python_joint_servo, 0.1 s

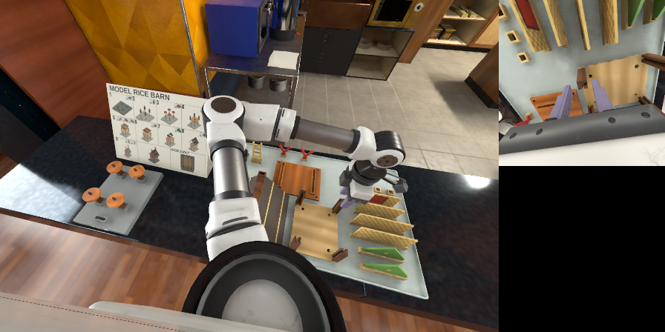R joints -24 94 94 121 89 85 0, 577 -244 109, 0 0 -100, -99 12 0, 37. Torso joints 665. Base. Head 8 52. Camera 244 10 649, 61 9 -79, 14 -99 0
arm.servo_j([-0.423, 1.635, 1.643, 2.111, 1.554, 1.481, 0.002])
arm.gripper.move(0.037)
torso.move(0.665)
base.move(0.000, 0.000, 0.000)
head.move(0.140, 0.909)

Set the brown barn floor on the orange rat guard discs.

arm.servo_j([-0.420, 1.585, 1.696, 2.106, 1.624, 1.459, -0.001])
torso.move(0.667)
